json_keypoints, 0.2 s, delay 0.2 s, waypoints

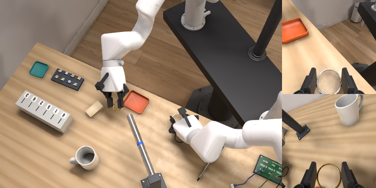R 642 -44 123, 37 74 -56, 64 -64 -42, 44. L 433 125 39, -3 -83 -56, -100 3 0, 45. Camera 759 537 1426, -16 -39 -91, -87 48 -5
{"right": {"points": [597.5, -132.0, 190.9, 621.8, -22.9, 136.7, 662.8, -64.2, 109.9]}, "left": {"points": [435.6, 223.6, 106.4, 400.3, 125.6, 38.7, 464.8, 123.5, 38.8]}}

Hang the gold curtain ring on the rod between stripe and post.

{"right": {"points": [582.6, -142.8, 220.2, 627.1, -43.1, 163.3, 646.9, -84.0, 133.3]}, "left": {"points": [436.1, 228.1, 112.3, 405.2, 129.9, 44.7, 460.3, 128.0, 44.8]}}
